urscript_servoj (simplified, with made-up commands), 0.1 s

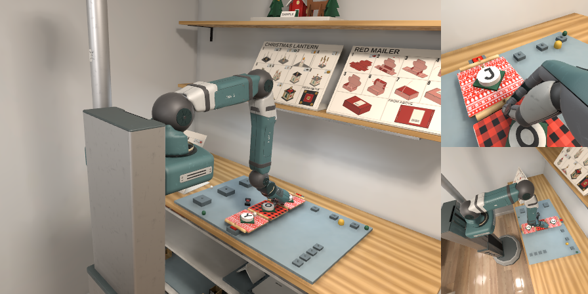R joints 4 72 106 -44 62, 612 -2 938, 42 50 -75, 64 -76 -15, 0, tips 18 42 122, 16 54 124, 7 45 63. Torso joints 905. Base. Camera -484 -718 1582, 68 66 -30, 71 -70 5
servoj([0.0713, 1.2630, 1.8458, -0.7758, 1.0907])
rq_move(255)
set_thumb([0.018, 0.042, 0.122])
set_index([0.016, 0.054, 0.124])
set_middle([0.007, 0.045, 0.063])
set_torso([0.905])
set_base([0.000, 0.000, 0.0000])

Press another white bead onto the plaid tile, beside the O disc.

servoj([0.0710, 1.2659, 1.8432, -0.7756, 1.0902])
set_thumb([0.016, 0.038, 0.123])
set_index([0.016, 0.055, 0.124])
set_middle([0.007, 0.044, 0.067])
set_base([0.000, 0.000, -0.0002])
